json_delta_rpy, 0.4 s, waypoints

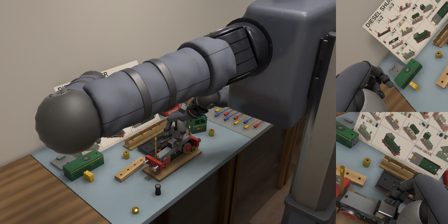R 402 -16 98, 0 21 -98, 100 -4 -1, 19, tips 14 29 124, 23 63 125, 6 63 125, -10 43 56, -22 42 51. L 440 300 262, 0 0 -100, -94 34 0, 34, tips 15 -13 125, 15 -80 125, 6 -44 74, -10 -40 66, -21 -39 59. Base. Camera -257 766 774, 58 -66 -48, -75 -66 0

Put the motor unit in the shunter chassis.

{"right": {"position": {"x": -0.2, "y": -2.8, "z": -8.0}, "rotation": {"roll": 3.0, "pitch": 0.2, "yaw": 0.3}, "grip": 0.04, "thumb": {"thumb_x": 1.5, "thumb_y": 21.9, "thumb_z": -7.6}, "index": {"index_x": -1.5, "index_y": -10.7, "index_z": -3.5}, "middle": {"middle_x": -0.3, "middle_y": -8.6, "middle_z": -3.4}, "ring": {"ring_x": -0.1, "ring_y": 0.2, "ring_z": -0.4}, "little": {"little_x": 1.0, "little_y": -1.7, "little_z": 1.8}}, "left": {"position": {"x": 0.2, "y": -0.1, "z": -0.1}, "thumb": {"thumb_x": 0.4, "thumb_y": 0.5, "thumb_z": 0.0}, "index": {"index_x": 0.1, "index_y": 0.3, "index_z": 0.0}, "middle": {"middle_x": 0.0, "middle_y": 0.0, "middle_z": 0.1}, "ring": {"ring_x": -0.1, "ring_y": 0.0, "ring_z": -0.8}, "little": {"little_x": -0.6, "little_y": -0.1, "little_z": -0.3}}}
